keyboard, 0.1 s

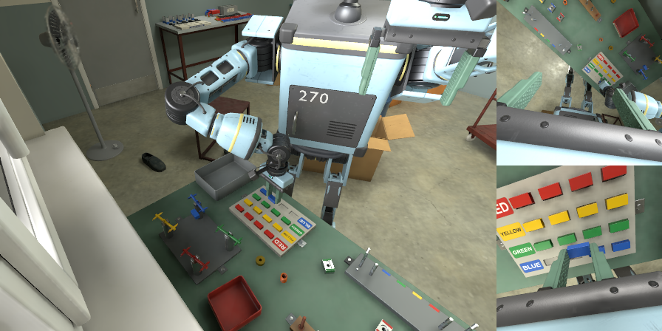R 93 671 640, -1 100 0, -64 -1 77, 33. L 246 172 392, 0 100 1, -96 0 29, 110. Base. Camera 1509, 0 64 77, 100 -1 0

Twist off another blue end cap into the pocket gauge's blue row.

R> d10 f10 w2 x9
